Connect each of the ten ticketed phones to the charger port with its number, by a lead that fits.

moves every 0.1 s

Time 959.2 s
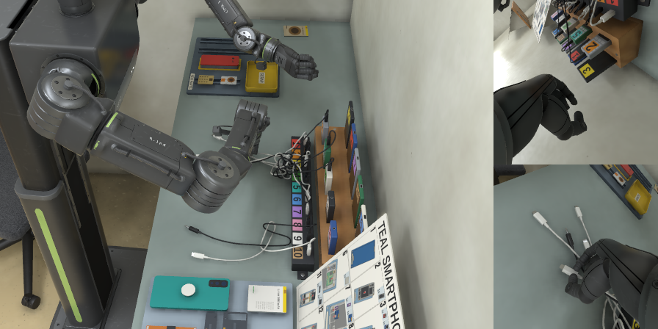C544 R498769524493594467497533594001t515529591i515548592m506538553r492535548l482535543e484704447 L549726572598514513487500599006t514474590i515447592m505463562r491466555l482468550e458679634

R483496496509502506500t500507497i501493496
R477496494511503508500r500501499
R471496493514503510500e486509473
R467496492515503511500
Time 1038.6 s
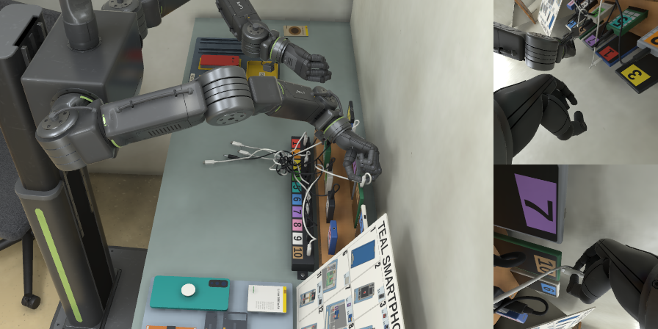C544 R566729472500550414599491494000t513530590i516545592m506537556r491535550l482534546e492669470 L553708546598514513487501599006t514474590i515447592m505463562r491466555l482468550e472686627

hold
Rt502505498i501495497
Rt502506498m500500499r500500499l500500499
Ri501494496m500500498r500501498
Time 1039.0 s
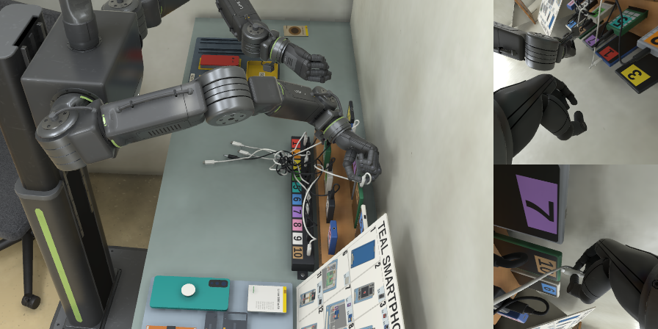C544 R566730472500550414599491494000t513531590i516545592m506537556r492535550l482534545e492669470 L553708546598514513487501599006t514474590i515447592m505463562r491466555l482468550e472686627

Rt502507497l500501498
Ri501493496m500500498r500501498
R499499499m500501498
hold
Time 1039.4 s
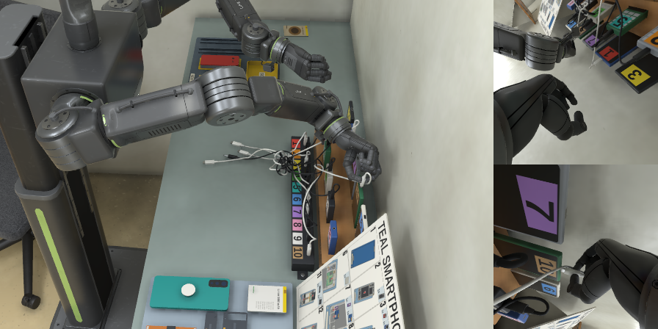C544 R566730472500550414599491494000t513531590i516545592m506537554r492536548l481535543e492669470 L553708546598514513487501599006t514474590i515447592m505463562r491466555l482468550e472686627

R500498499
Rt502506497i501494497r500500499l500500499
R499498499t502504498i501496498
R499498499m500499502r500499501l501499501
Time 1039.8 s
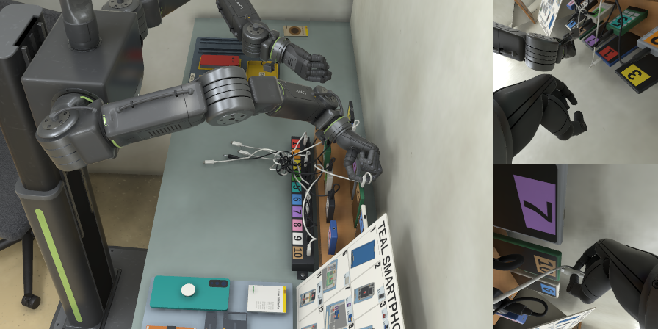C544 R567729472500550414599491494000t514530590i516545592m506538553r492536547l481535543e492669470 L554709546598514513487501599006t514474590i515447592m505463562r491466555l482468550e472686627

Rm500499503r500499502l501499502
Rr500499503
Rl500500502
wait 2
R498500498
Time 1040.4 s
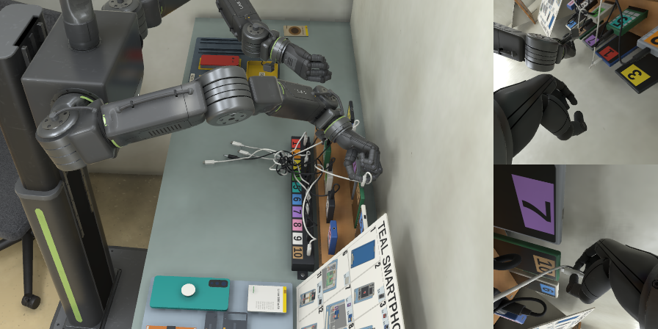C544 R567729472500550414599491494000t514530590i516545592m506537556r492535550l482534546e492669470 L554708546598514513487501599006t514474590i515447592m505463562r491466555l482468550e472686627

R498501498
R499501498
R499502499
R499502500 L499499499
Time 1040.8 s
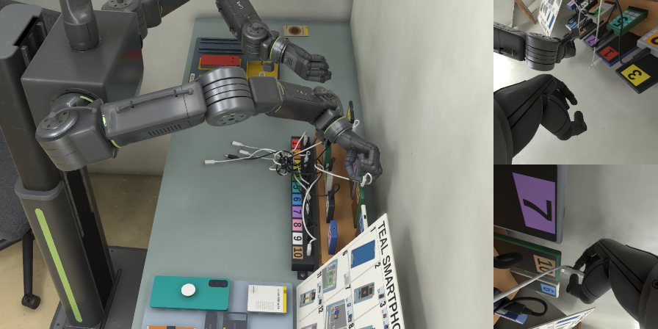C544 R567729472500550414599491494000t514530590i516545592m506537556r492535550l482534546e492669470 L553708546598514513487501599006t514474590i515447592m505463562r491466555l482468550e472686627

Rm500500501
Rt502505498
Rt502506498i501495497m500500499r500500499l501500499
Ri501494497m500500498r500501498l500500498
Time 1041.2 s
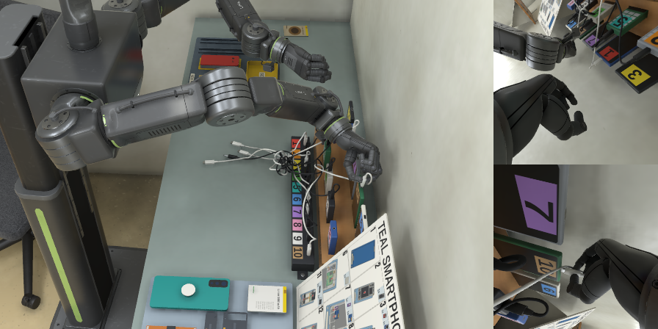C544 R567730472500550414599491494000t513530590i516545592m506537557r492535550l482534546e492670470 L553708546598514513487501599006t514474590i515447592m505463562r491466555l482468550e472686627

Rt502507497
Ri501493496m500500498r500501498
Rt502507497m500501498l500501499
R498501499500498500500t502508497
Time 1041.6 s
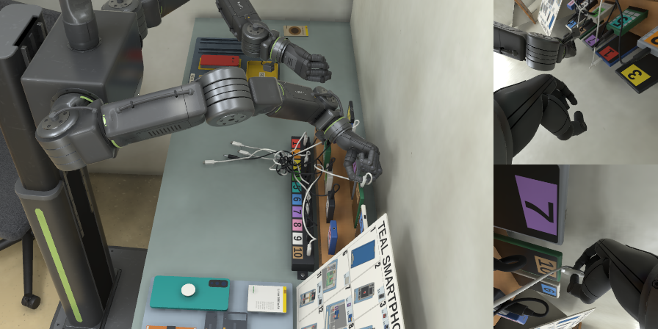C544 R567730472500550414599491494000t513531590i516545592m506537554r492536548l481534544e492670470 L553708546598514513487501599006t514474590i515447592m505463562r491466555l482468550e472686627

R497501500500497500500
R497501500500500500500
R497500500500503500500e500504508
R498501500500501500500
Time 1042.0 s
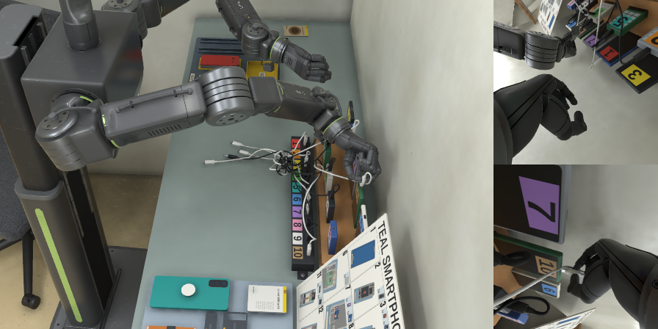C544 R566730472500550414599491495000t513531590i516546592m506538553r492536548l481535543e492669470 L553708546598514513487501599006t514474590i515447592m505463562r491466555l482468550e472686627

R498501501500497500500
R498501500500497500500
R498501499500501500500
hold
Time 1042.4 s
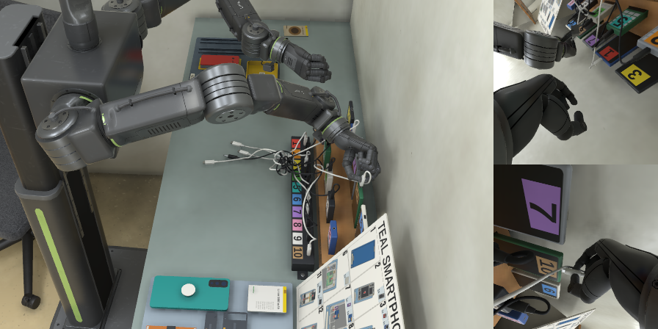C544 R566730472502550414600491497000t513531590i516546592m506538553r492536548l481535543e492668471 L553708546598514513487501599006t514474590i515447592m505463562r491466555l482468550e472686627

hold
hold
hold
Rt503512494i502488493
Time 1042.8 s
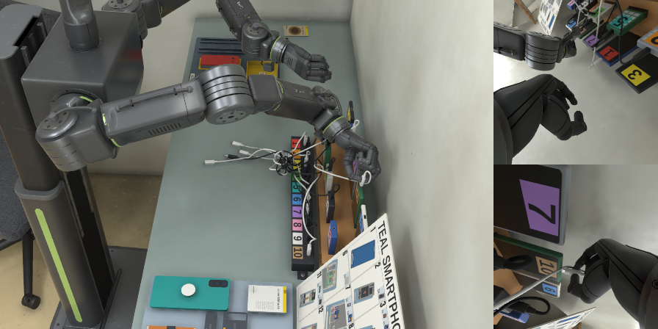C544 R566730473500550414599491495000t513531590i516546592m506538553r492536548l481535543e492669471 L553708546598514513487501599006t514474590i515447592m505463562r491466555l482468550e472686627

Rt505517489i504483488m500500501
R498502499500498500500t505518488i504482487e502503496
R498503499500497500500m499500500e501502493
R498504499500500500500m500500499e500504498
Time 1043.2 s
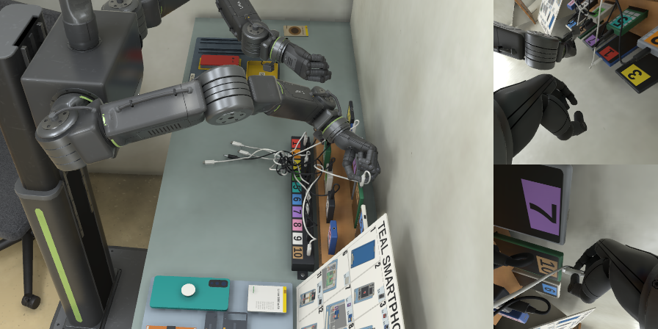C544 R566730473501550413599491496000t513532590i516546592m506538554r492536548l481535543e492669470 L553708546598514513487501599006t514474590i515447592m505463562r491466555l482468550e472686627

R499504499500503500500e500507506
R499505499500502500500e501507505
R499505500500499500500e501504500
R499506499501499500500
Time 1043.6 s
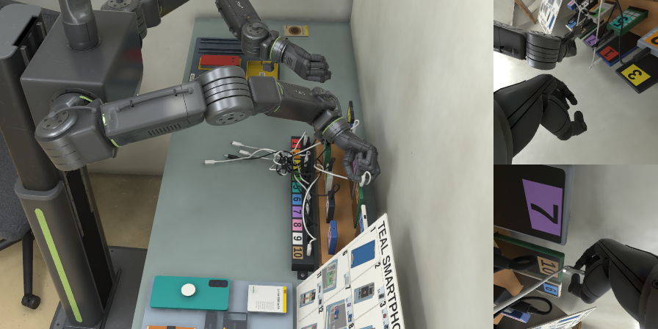C544 R566730472500550413599490495000t512532590i516546592m506538553r492536548l481535543e492670471 L553708546598514513487501599006t514474590i515447592m505463562r491466555l482468550e472686627

R499506499
R499506499500501500500
hold
hold
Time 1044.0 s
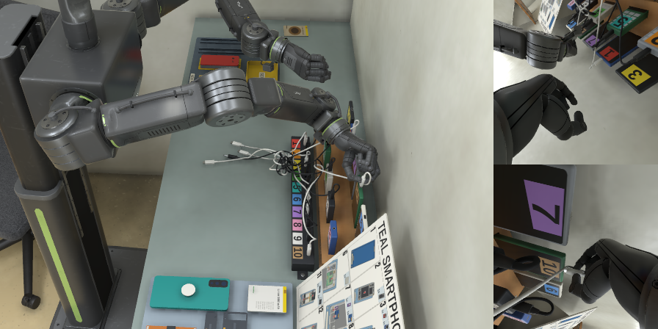C544 R566731472500550414599490495000t511532589i515546592m506538553r492536548l481535543e492670471 L553708546598514513487501599006t514474590i515447592m505463562r491466555l482468550e472686627

hold
R498504499500499501500
R497504499t507518488i505481485r500500499
R497504499500500501500
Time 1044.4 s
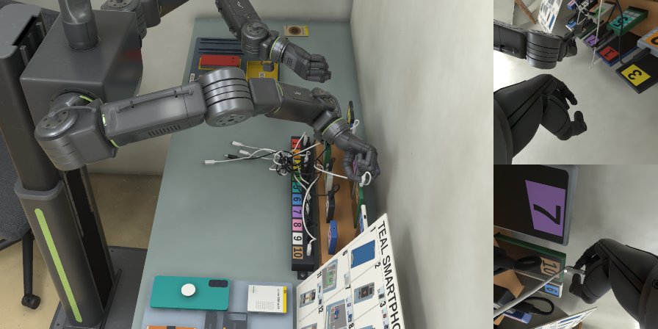C544 R566731473500550413599490495000t511533589i515546592m506538553r492536548l481535543e492670471 L553708546598514513487501599006t514474590i515447592m505463562r491466555l482468550e472686627

R497504499500502500500e499502506
R497504499500500500500e500502502
R496504499500498500500
R497505499
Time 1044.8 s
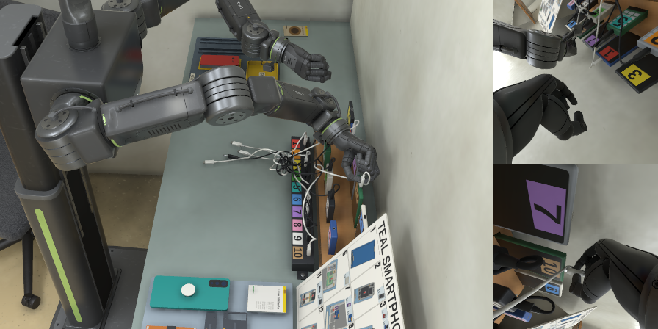C544 R566731472500550413599490495000t511533589i515546592m506538553r492536547l481535543e492670471 L553708546598514513487501599006t514474590i515447592m505463562r491466555l482468550e472686627

R497505499501500501500
hold
hold
hold
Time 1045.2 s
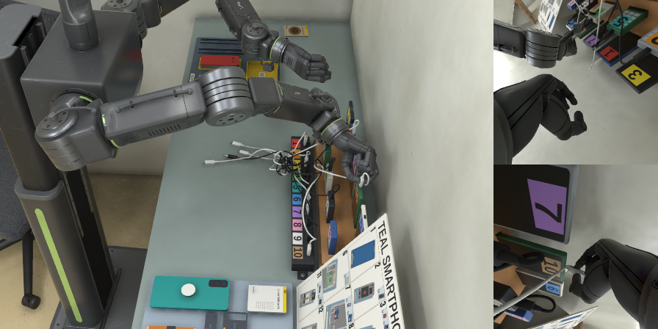C544 R565731472500551414599490494000t511533589i515546592m506538553r492536547l481535543e492670470 L553708546598514513487501599006t514474590i515447592m505463562r491466555l482468550e472686627

R499503500t506516490i504482486
R499502500t506514492i504484489
R500501500t505512493i503485490
R500500500t505511494i503487491
R500499500500499500500t505510495i503488492
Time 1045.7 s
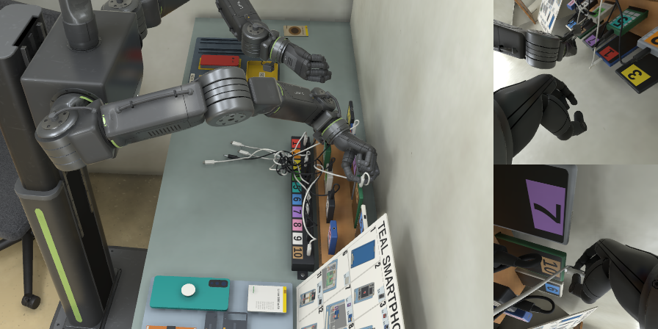C544 R566731472500551414599491494000t511532589i516546592m506538553r492536547l481535543e492670470 L553708546598514513487501599006t514474590i515447592m505463562r491466555l482468550e472686627

R500498500i502489493
R500498499499500500500t504509495
R499497499499502500500t504509496
R499496499i502490494
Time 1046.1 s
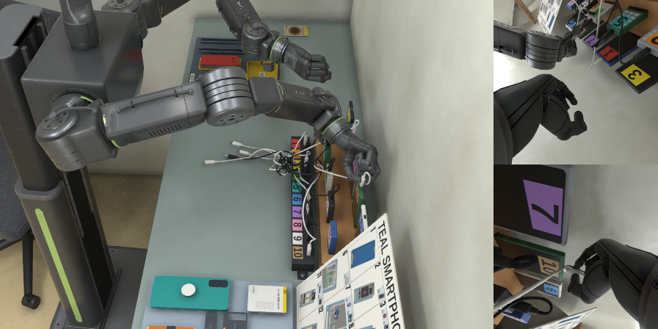C544 R566731472500550414599491495000t512532590i516546592m506538553r492536547l481535543e492670471 L554708546598514513487501599006t514474590i515447592m505463562r491466555l482468550e472686627

R498495500500500500500t503506497i501493496
R499494499t502504498i501495497
R498494499m500500501r500500501
hold
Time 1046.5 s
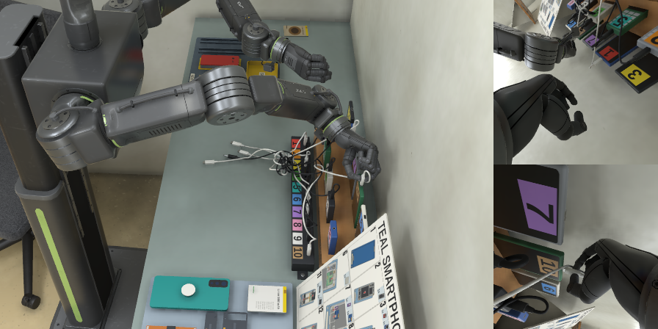C544 R566729473499550414599491494000t514531590i516546592m506538553r492536547l481535543e492669470 L554708546598514513487501599006t514474590i515447592m505463562r491466555l482468550e472686627

Rl501500501
R499498499
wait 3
R498500499
R499502499m500499501r500500501l500499500
